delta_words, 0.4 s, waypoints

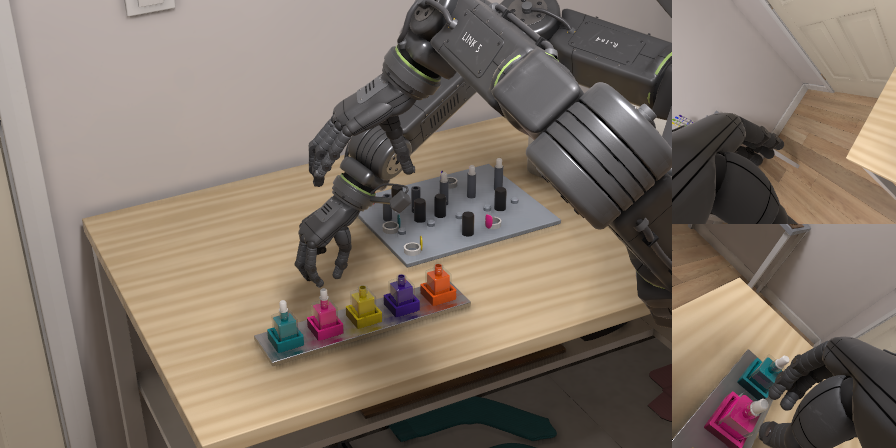R -50 893 1375, 0 100 0, -91 0 -42, 18, tips 13 24 104, 20 55 105, 5 55 105, -8 35 52, -18 33 47. L 7 581 1112, 0 100 0, 100 0 2, 81, tips 13 10 103, 18 -89 104, 3 -90 105, -11 -90 102, -24 -88 86. Base. Camera 993, -2 51 86, 100 4 0

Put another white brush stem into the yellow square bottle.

R right 74 up 12 away 136 tipaway 0 open 2t500500500i500501500m500500500r499499502l500500503 L right 1 away 1 tipaway 0 B500500500
